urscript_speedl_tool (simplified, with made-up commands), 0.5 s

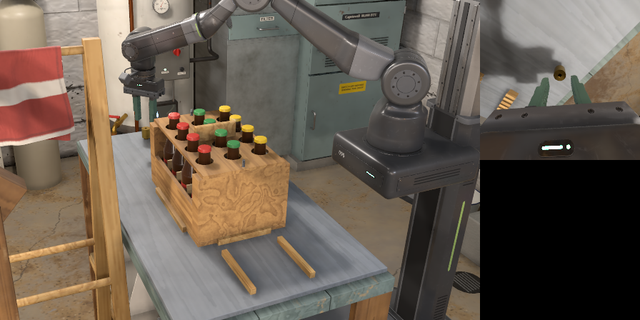R -257 661 1609, 0 100 0, -93 0 37, 38. Base. Camera 741, 1 44 90, 100 -3 0

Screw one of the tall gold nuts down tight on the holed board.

speedl(in_tool([0.002, -0.001, 0.085, 0.00, 0.00, 0.00]), a=5)
rq_move(167)
set_base([0.000, 0.000, 0.000])
